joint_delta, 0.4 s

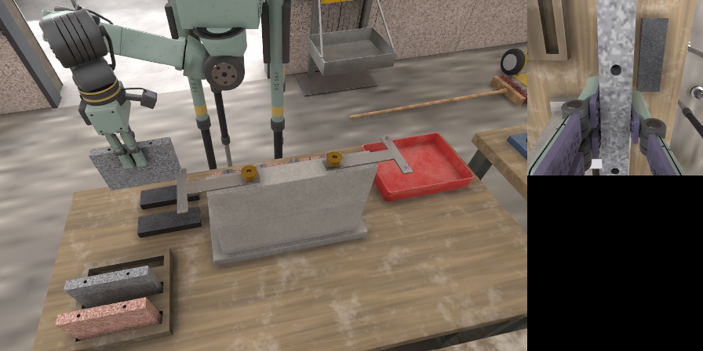R joints 81 108 -63 112 -61 106 -66, 589 -132 255, -1 1 -100, -96 -27 1, 20. Torso joints 597. Base. Camera 1032 191 711, -66 -8 -75, -8 100 -4

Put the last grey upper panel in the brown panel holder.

R408494423324415507391480 B500500500
